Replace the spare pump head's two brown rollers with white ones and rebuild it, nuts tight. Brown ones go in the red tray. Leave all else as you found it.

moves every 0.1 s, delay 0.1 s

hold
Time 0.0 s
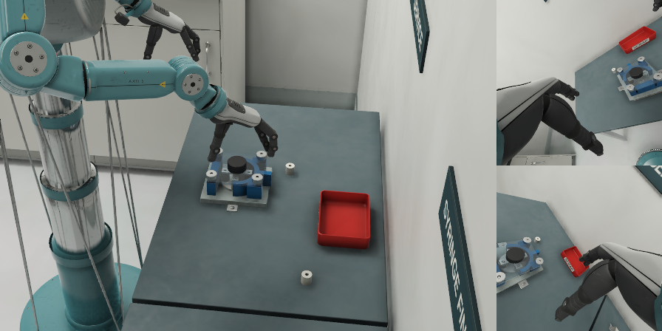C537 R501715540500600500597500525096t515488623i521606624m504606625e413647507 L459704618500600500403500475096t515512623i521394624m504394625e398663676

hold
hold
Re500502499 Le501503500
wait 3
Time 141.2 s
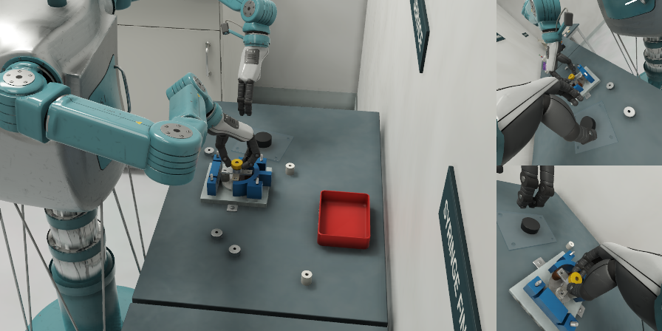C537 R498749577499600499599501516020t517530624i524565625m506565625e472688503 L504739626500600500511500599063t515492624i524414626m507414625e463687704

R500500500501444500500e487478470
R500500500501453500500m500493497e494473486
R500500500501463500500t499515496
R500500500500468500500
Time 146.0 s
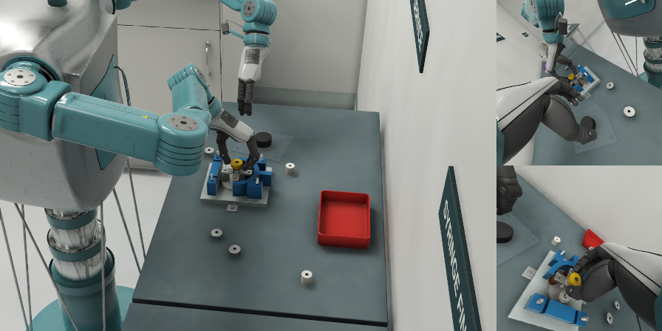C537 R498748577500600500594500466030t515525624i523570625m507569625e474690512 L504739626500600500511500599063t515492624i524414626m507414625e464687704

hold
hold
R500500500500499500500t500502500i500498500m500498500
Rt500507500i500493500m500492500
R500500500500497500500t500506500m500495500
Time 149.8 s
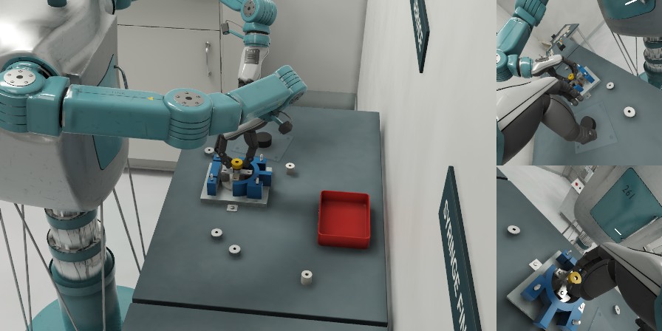C537 R499748577500600500400500508023t517528624i524567625m505566625e475688530 L504739626500600500511500599063t515492624i524414626m507414625e463687704

R499500499500549500500e494505447
R500500498500555500500
R500500498500557500500i500499500e485499442
R499499499500556500500t500499500i500499500
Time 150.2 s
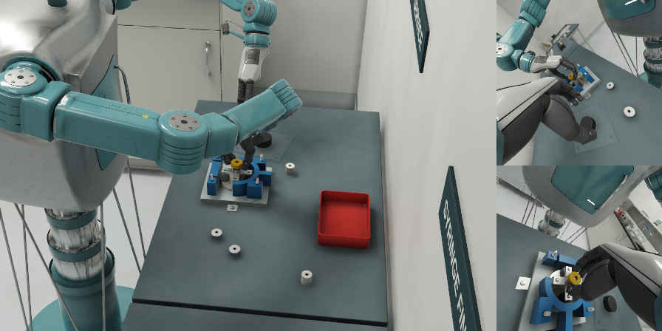C537 R499748577500600499426501568027t516527624i524569625m505569625e474690511 L504739626500600500511500599063t515492624i524414626m507414625e463687704

R499499500501553500500t499498500i500501500m501501500e484486457
R499500500501548500500i500501500
R499500500501540500500e493476481
R499500500501534500500
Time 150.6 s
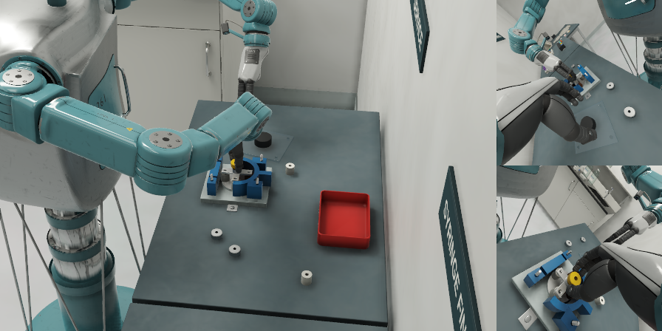C537 R499748576500600499495501600029t515525624i524569625m506569625e468685493 L504739626500600500511500599063t515492624i524414626m507414625e463686704

R500499500501532501500e499475496
R499500500501532501500
R499500500500533501500
R500500501500534500500
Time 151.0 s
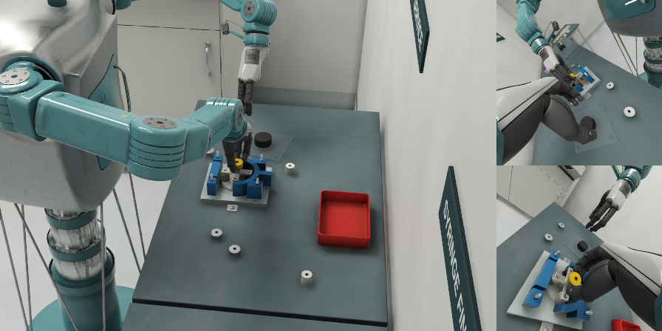C537 R498748576500600500542501591030t515525624i524569625m506570625e467676490 L504739626500600500511500599063t515492624i524414626m507414625e464687704

R501500501500538500500
R501500501500547500500
R501499501500554500500e512520528
R501499501500557499500
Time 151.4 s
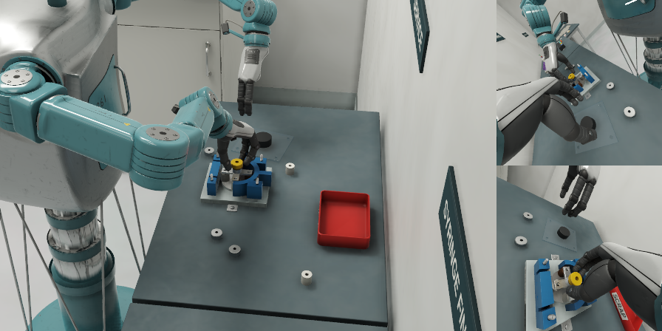C537 R498748576499600499584501554030t515525624i524569625m506570625e468683493 L504739626500600500511500599063t515492624i524414626m507414625e464687704

R501500500500555499500e514516544
R500500500499547500500
R500500500499534500500
R499501500499517500500
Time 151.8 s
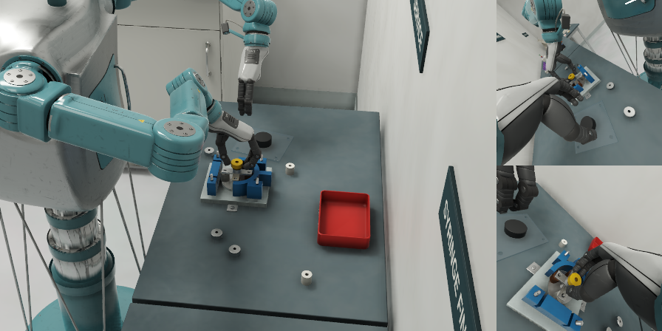C537 R498748577500600501598500480030t515525624i524569625m506570625e473690509 L504739626500600500511500599063t515492624i524414626m507414625e463686704

hold
R500500500500501500500
R500500500
hold
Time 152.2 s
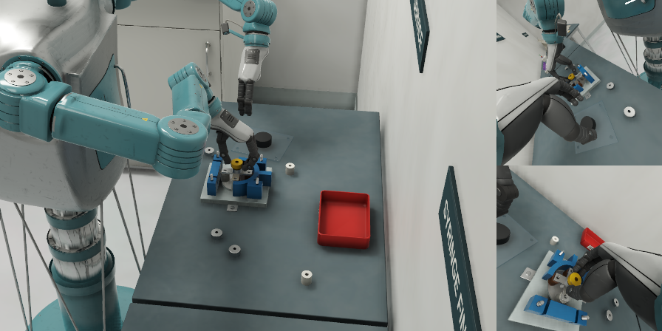C537 R498748577500600500594500465030t515525624i524569625m506570625e473692513 L504739626500600500511500599063t515492624i524414626m507414625e464686704

Rt500502500i500499500m500498500
R500500500500499500500t500507500i500494500m500493500
Rt500508500i500492500m500492500
R500500500500498500500t500504499i500499500m500499499
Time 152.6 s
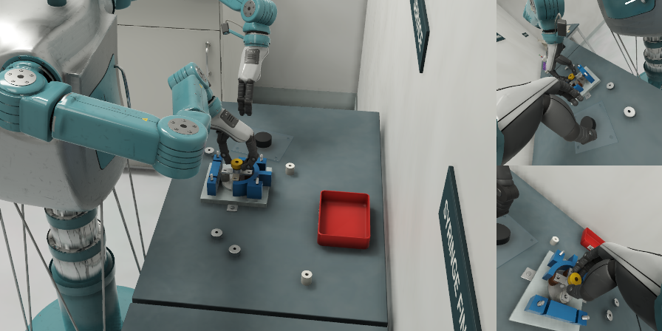C537 R498748577500600500594500465023t515528625i524566625m506566626e473692513 L504739626500600500511500599063t515492624i524414626m507414625e463686704

R500501500500495500500t501509497i499499499m500498498
R500501500500485500500t501516495i499496498m500495497
R501500500500473500500i499494498e496488477
R501499499500460500500t501515495i499493498m500492497
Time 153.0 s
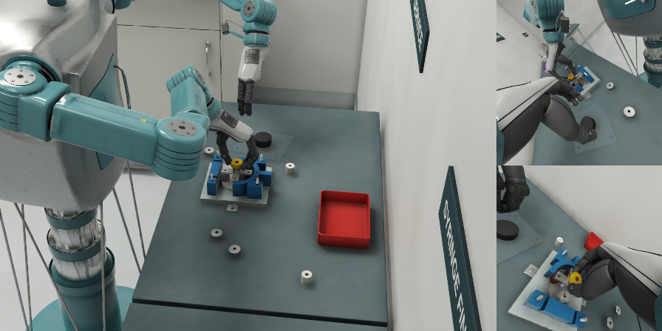C537 R498748577500600500598500480021t516530624i524565625m506565625e473691510 L504739626500600500511500599063t515492624i524414626m507414625e463686704

R501499499500450500500t501515496
R501500500500444500500m499493498e486481461
R500500500500443500500
R500500500501451500500t500515495e492474481
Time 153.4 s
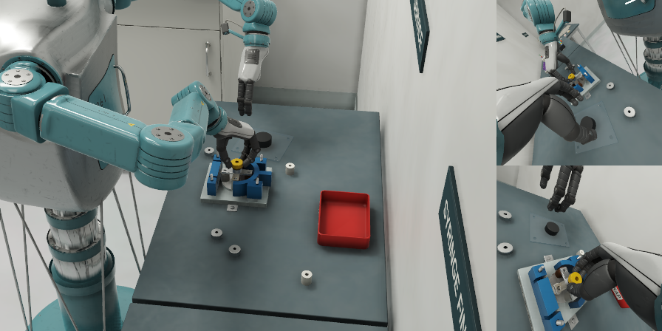C537 R498748576499600499586501550020t516530624i523565625m506565625e469684495 L504739626500600500511500599063t515492624i524414626m507414625e463687704

R500500500501461500500
R500500500501467501500
R501500500501468501500t499514496
R501500500500469500500t499513497i500494499m501494498
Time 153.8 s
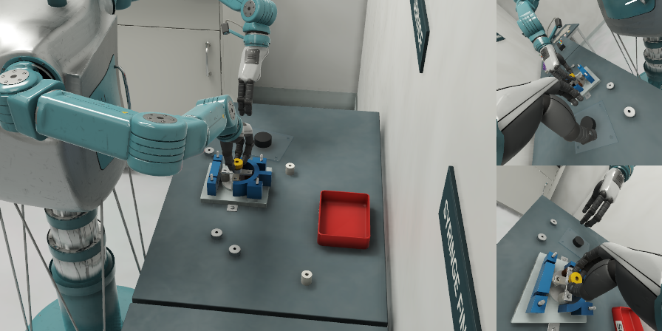C537 R498748576499600499545501589020t516530624i523565625m506565625e467674491 L504739626500600500511500599063t515492624i524414626m507414625e464687704

R501499501500470499500t499515496e502517503
R501499501500470499500e500533501
R501500500500465500500t499516495i499494498e501541507
R501500500500455500500
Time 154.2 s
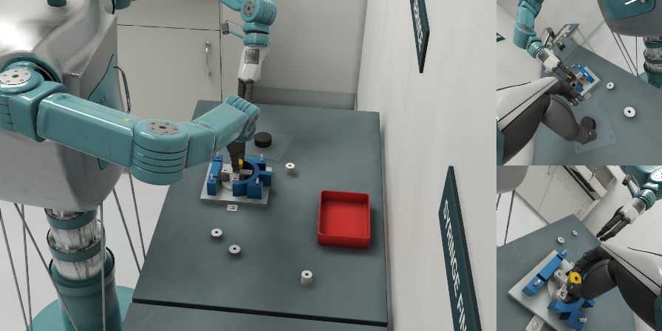C537 R498748576500600499502501600020t516530624i524565625m507565625e468679492 L504739626500600500511500599063t515492624i524414626m507414625e463687704

R501500500500446501500
R500500501500443500500
R500500501500442500500e516503555
R500500501500442500500
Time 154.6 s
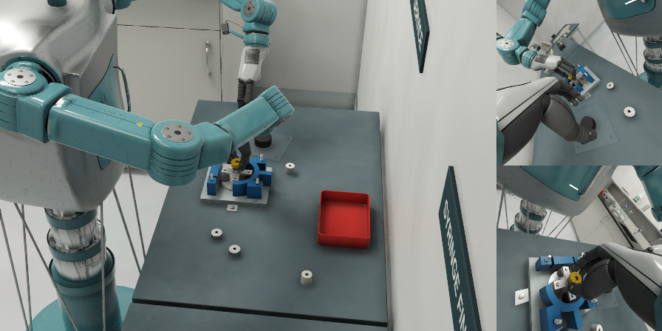C537 R499748576500600500433500574020t516530624i524565625m507565625e472690505 L504739626500600500511500599063t515492624i524414626m507414625e464687704

R500500501499446500500
R499500501499454500500e504494548
R499499500499467500500
R499497500499484500500
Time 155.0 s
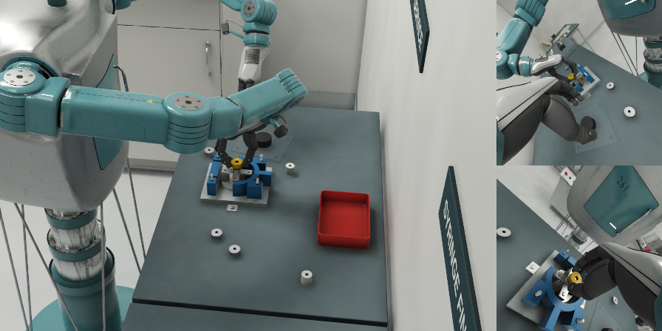C537 R499748577500600501401500511020t515530624i524565625m507565625e475688527 L504739626500600500511500599063t515492624i524414626m507414625e464687704

R499496500
R499497500499499500500
hold
Rt500514496m499492497
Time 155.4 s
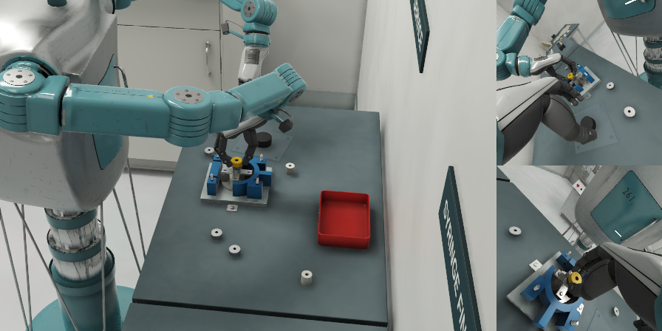C537 R499747577500600501400500503020t515530624i524565625m507566625e476687531 L504739626500600500511500599063t515492624i524414626m507414625e464687704

hold
hold
Lt500504500i500494499m500498500
Lt500518499i499479495m499487498
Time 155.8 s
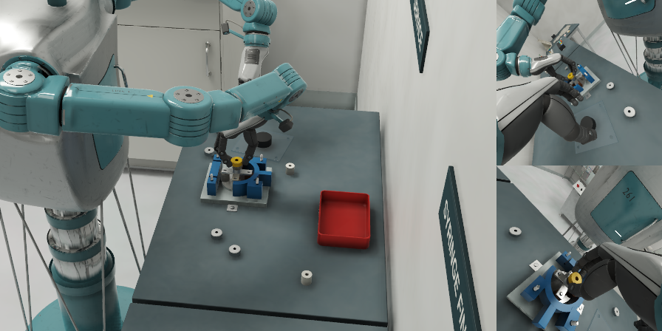C537 R499747577500600500400500503020t515530624i524565625m506565625e476687531 L504739626500600500511500599063t515492625i524414626m507414625e463687704

Lt500532492i498467489m499473493
Lt499535485i497466485m498465487
Lt500526483i498476486m498469485
Lt498514489m498482490
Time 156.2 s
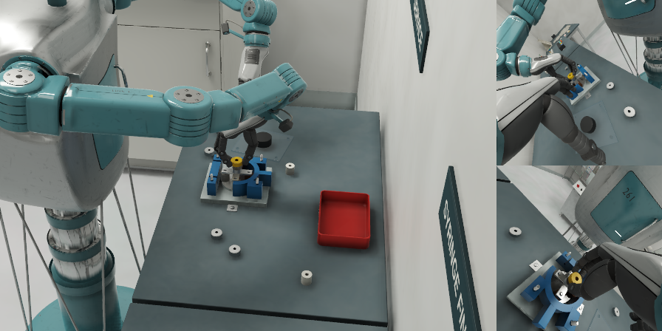C537 R499747577500600500400500503020t515530624i524565625m506565625e476687531 L504739626500600500511500599096t514527615i522378613m505382616e463686704

Lt501505494m499492494
hold
R500499500 Lt502497502i500503502m500503502
R500493500 L500497496t500496504i500506504m500505504
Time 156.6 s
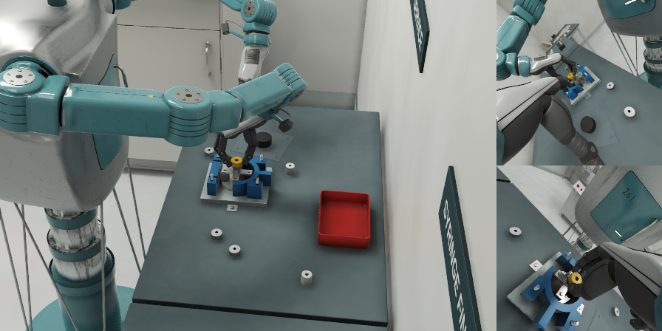C537 R499747577500600500400500503020t515530624i524565625m506565625e476687531 L504739626500600500511500599096t515536607i521370607m504370608e463686704

R498485498500501500500 L501494491t500496504i500505504m500504504
R493479489500504500500 L502495478t500497504i500504504m500504504
R485477478500508500500 L504498463t500497502i500503503m500504503e522499478
R477484465500512500500t502515496e493491439 L505500450t500497502
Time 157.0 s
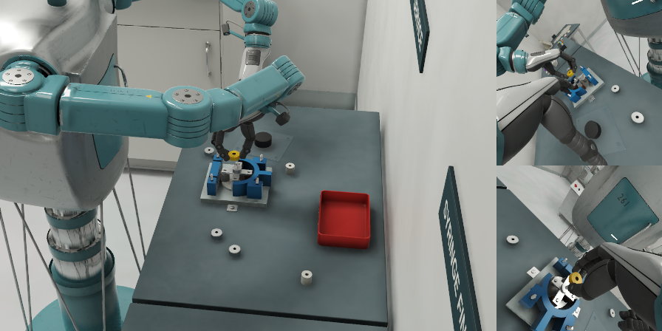C537 R496740574500600500400500507020t515530624i524565625m506565625e476685527 L505737620500600500511500599096t515531612i521376612m504376614e466687701

R470494455500516501500e485496430 L505500443t500500499m500501500
R468505453500517501500e478502431 L505500440t500497502i500503502m500502501
R470516457500516501500e474509441 L505500440t500498501i500501501m500500501
R478532469500511501500e478516461 L505501445i500502501m500501500
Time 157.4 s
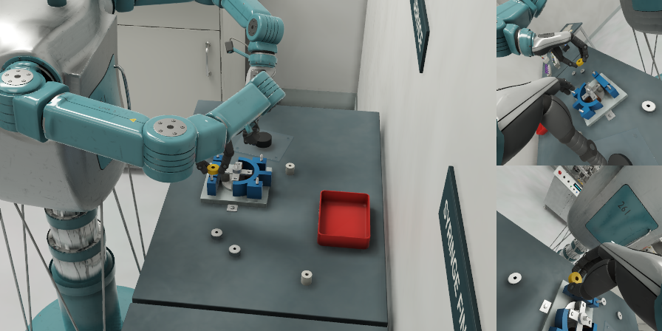C537 R485739556500600500404500528020t515530624i524565625m506565625e471683499 L508738596500600500511500599096t515529613i521379614m504379615e479687685

R487546482500506501500e485522481 L505504452t500502499i500499499m500499500
R494548492500503501500e493523496 L503517468t500501499i500501500m500501500
R498541498e497520503 L502530483t500496502i500504502m500502501
R500529500e499514504 L501535493t500490506i500508504m500505502
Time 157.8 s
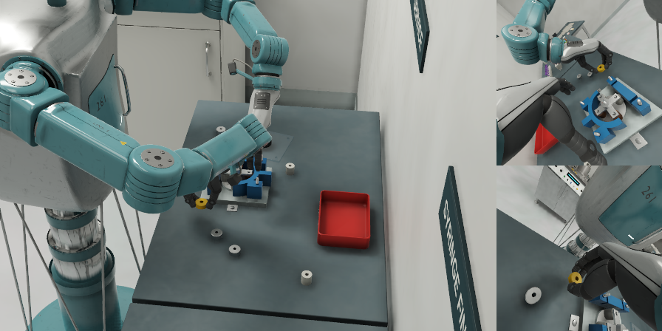C537 R480757548499600500407499537020t515530624i524565625m506565625e464691488 L510742578500600500511500599096t515529613i521380614m504379615e486688668

R500519500 L500534498t500489506i500508504
R500510500500500499500 L499527501t500492504m500503501
L500518501t500508496i500493497m500496499
L500511501t500510495i500491496
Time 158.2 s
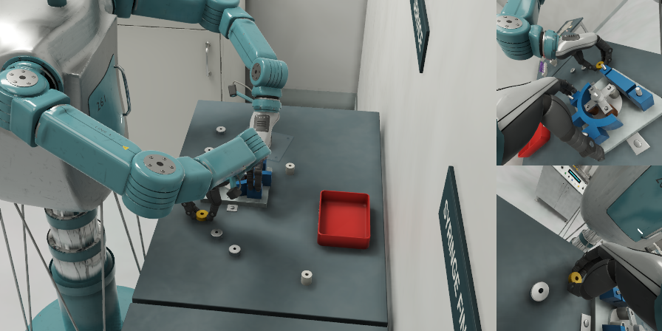C537 R480763549500600500407500537020t516530624i524565625m506565625e464695490 L509755577500600500511500599096t515518619i521386618m504383617e486696665

Li500491495
Lt500503498i500497498
hold
L501499500i500502501
Rt500508498i499496499m500496499 Lt500496503i500506504m500505504
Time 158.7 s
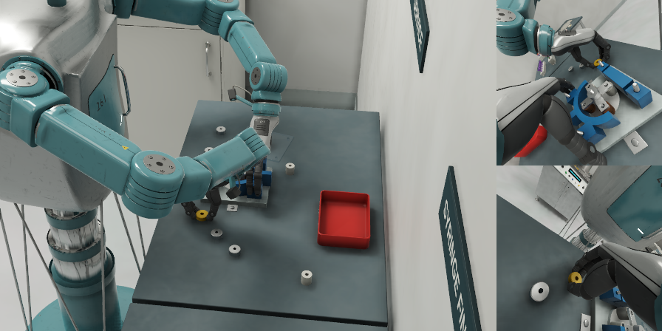C537 R480763549500600500407500537020t516530624i524565625m506565625e464695490 L509757577500600500511500599096t515528614i521377613m504379616e485697665

Rt500501500i500499500m500499500 Lt500489506i500511507m500511507
Rt500499500i500501500m500501500 Lt500489507i500512508m500512508
Rt500498500i500501500m500502500 Li500507505m500513506
Rt500497500i500502500m500502500 Lt500497502i500498498m500499498
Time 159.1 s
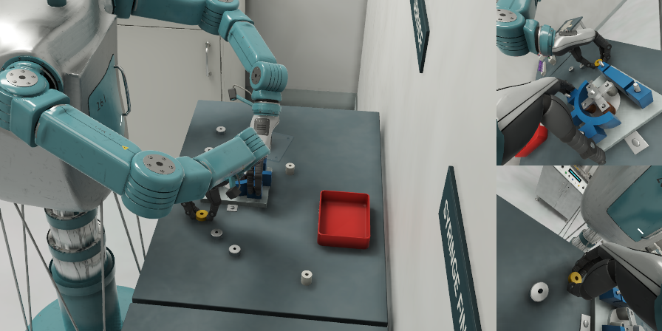C537 R480763549500600500407500537021t516530624i524566625m506566625e464695490 L510756577500600499511501599096t515519619i521385619m504386622e485697665

Rt500497500i500503500m500503500 Lt500495502i500497497
Rt500496500i500504500m500503500 Lt500491503m500497497
Rt500495500m500503500 L500501501501500500500t500487503
Rt500494501i500503500m500503500 L500500500
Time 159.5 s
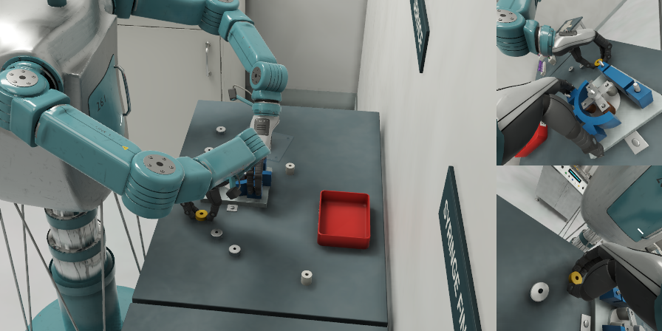C537 R480763549500600500407500537024t516529623i524568625m506568625e464695490 L510757577500600500511500599096t515513623i521383617m504384620e485697665

Ri500503500 Lt500499500i500504502m500503501
Rt500495501 Lt500487502i499514505m500509502
Rt500495501 Lt501471503i499523507m500514503
Rt499494501i500501501m500501501 Lt501463502i499524507m500515503
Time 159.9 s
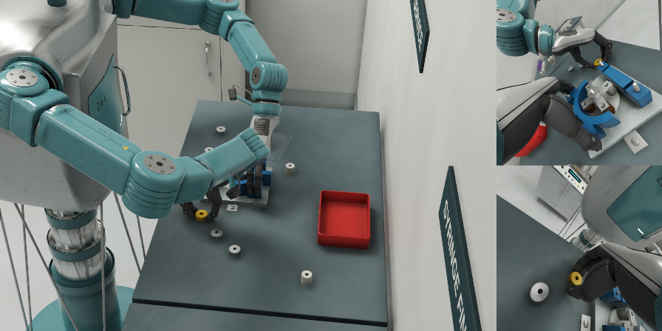C537 R479763549500600500407500537029t516527624i524571625m506571625e464695490 L509757577500600500511500599096t515507624i521384618m504385620e485697665

Rt499501500m500499500
Rt500509498i499496500m500496499
Rt501518495i499492498m500492497
Rt501514496 Li500522506
Rt500504499i499496499m500496499
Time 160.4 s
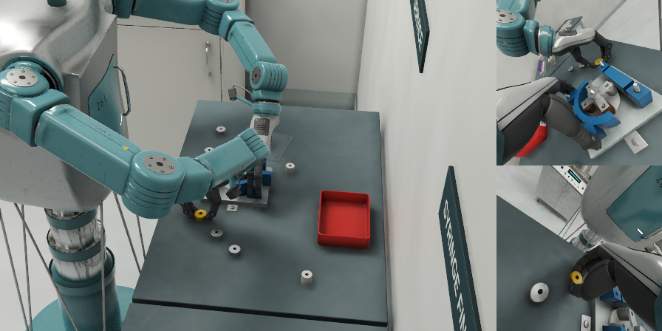C537 R479763549500600500407500537021t516533622i524569625m506569624e464695490 L509756577500600500511500599096t515506624i521386618m504386621e485697665

Rt499496502i500501501m500500501
Rt499493502i500502501m500502501
R501497500 L501496500
R501490500 L501489500
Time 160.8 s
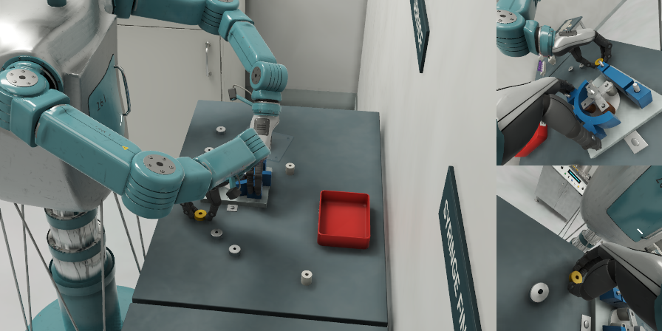C537 R479763549500600500407500537024t516531623i524569625m506569625e464695490 L509756577500600500511500599096t515506624i521386618m504386621e485697665

R501476501500501500500t500495500i500499500 L500474500
R501459502500504500500t500497500i500499500 L500456500
R504454506500513500500e499477491 L501448500
R509464512500528500500e496482489 L503454501500499500500
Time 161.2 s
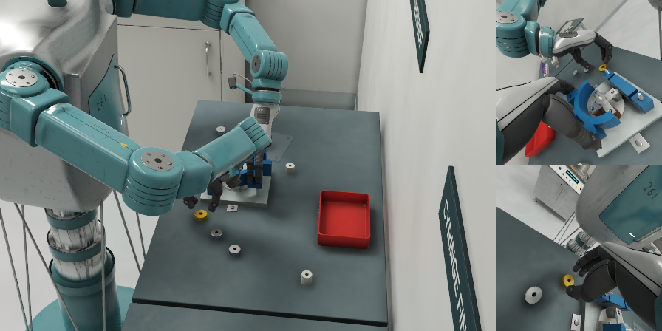C537 R480754549500600500408500539031t515525624i524570625m506570625e464691488 L510746577500600500511500599096t515506624i522386618m504386621e486692666

R513477518500539500500e493489487 L512468506500494500500
R514489520500544501500e491494486 L527484514500485501500
R515495521500546500500e491496487 L542495523500477501500
R514499521501546500500e491495488 L553499529500472500500
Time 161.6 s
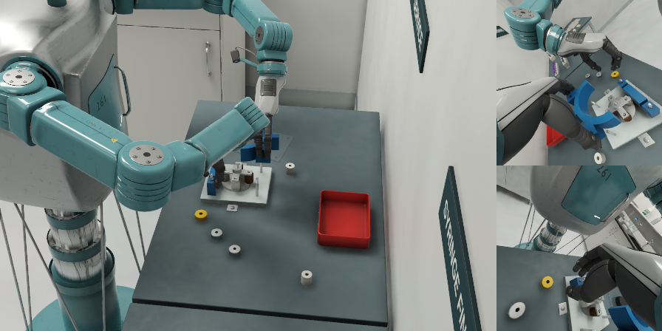C537 R485742556500600499439501579031t515524624i524570625m506570625e461685483 L515732580500600500501500600096t515506624i522386618m504386621e487685668

R514500521501545500500 L557502530500469499500
R514501519500543500500 L556506529500469499500e499495504
R513501519500542500500 L550514527500473500500e500499499
R511501519500540499500e505491505 L539528521500479500500
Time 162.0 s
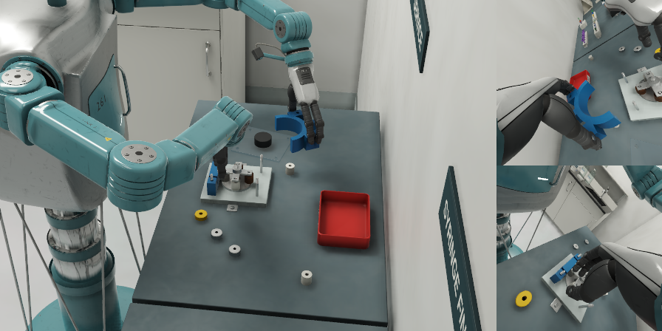C537 R491742564499600499500501600031t515524624i524570625m506570625e459682480 L538733593500600500459500591096t515506624i522386618m504386621e486683672

R510500519501538499500e505510507 L527541515500485499500
R512501518501539500500e507526513 L515548508500492499500t499465501m500515502
R513502518501540500500e511525520 L506548502500497499500
R511510514500532499500 L501539500
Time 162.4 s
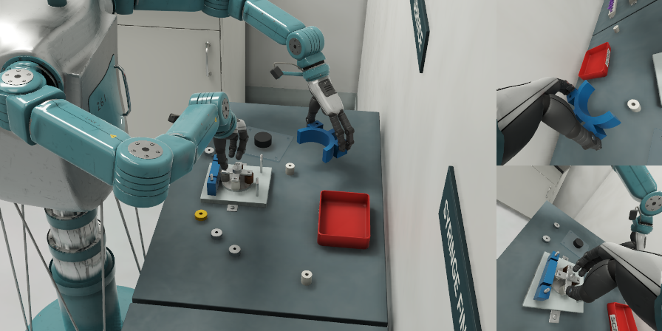C537 R495742572499600499554501584031t515524624i524570625m506570625e462684483 L551748600499600500439500579096t515506624i522386618m504386621e486689669

R506519509500519499500 L500525500
R502522503500509500500 L500512500
R500519500 L499504499
R500511500 Lt502465501
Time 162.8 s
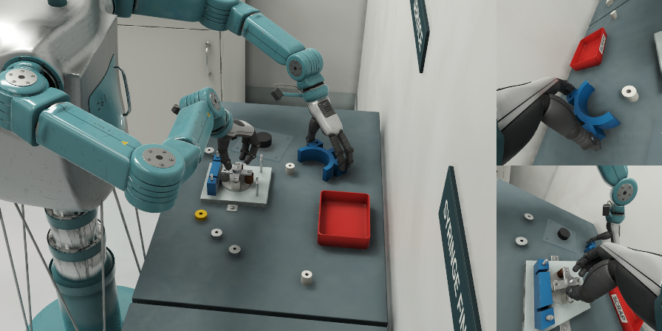C537 R498749577499600500578501562031t515524624i524570625m506570625e465692490 L551760600500600500438500579096t514506624i522386618m504386620e485695667

hold
hold
hold
Rt500504500i500496500m500496500 Lt501479502i499513504m500509502
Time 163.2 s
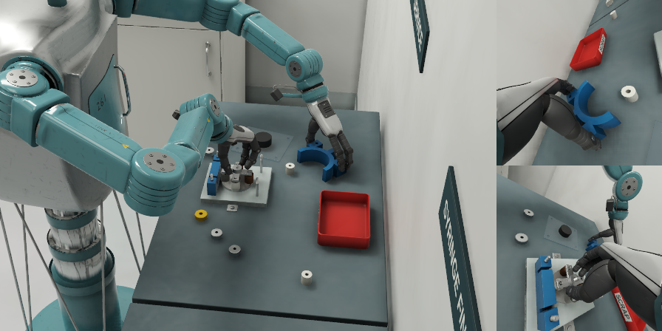C537 R498752577500600500578501562031t515524624i524570625m506570625e464694490 L551760600500600500438500579096t515506624i522386618m504386620e485695667

Rt500510500i500490500m500491500 Lt500496501i500502501m500502501
Rt500506500i500494500m501494500 Lt500501500i500499500m500499500
Rt500505499i500497499m500498499 Lt500501500i500498499m500498499
Rt501510497i499497498m500497498 Lt500501499i500498498m500498498
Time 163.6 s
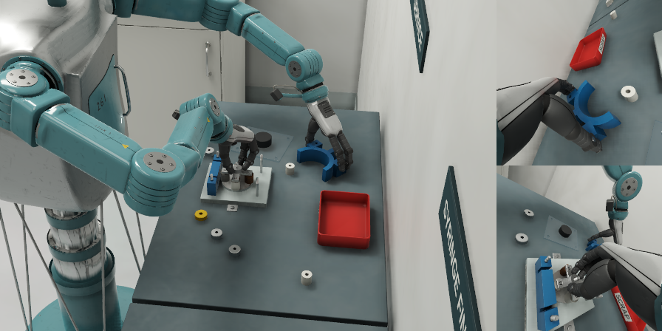C537 R498751577500600500578501562018t515530624i524563625m506563625e464694490 L551760600500600500438500579096t515509624i521384618m504385620e485695667

Rt501515495i499494498m500495498 Lt500501499i500498498m500497498
L500500500t500508496i500492494m500493494
Rt501514496i499493499m500495499 Lt499516492i500493495m500494496
Ri499493498m499494498 Lt501515493i500496498m500497498
